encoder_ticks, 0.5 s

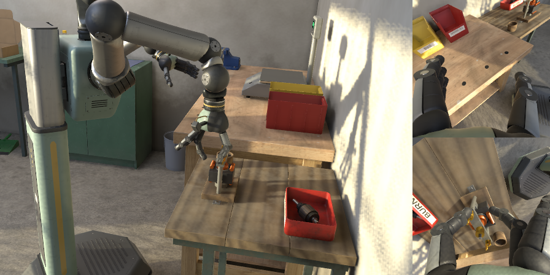R joints 32 135 -45 119 -68 30 -23, 239 -592 139, 0 -1 -100, -49 87 -1, 32, tips 0 -27 146, 23 103 129, 0 22 146, -23 103 129. L joints 50 55 -26 128 -65 8 158, 493 77 205, 29 -83 -48, -95 -19 -25, 126, tips 0 76 145, 23 -74 147, 0 -74 147, -23 -74 147. Torso joints 613. Camera -352 -1507 621, 49 79 -36, 86 -51 5
2414,3588,1541,3401,1279,2389,1781,32,0,-27,146,23,103,129,0,22,146,-23,103,129,2615,2675,1749,3502,1310,2144,3844,126,0,76,145,23,-74,147,0,-74,147,-23,-74,147,613

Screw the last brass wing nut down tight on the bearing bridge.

2422,3589,1558,3438,1274,2386,1818,20,0,-20,144,23,102,129,0,23,146,-23,103,129,2613,2675,1749,3499,1311,2146,3841,126,0,76,145,23,-74,147,0,-74,147,-23,-74,147,613
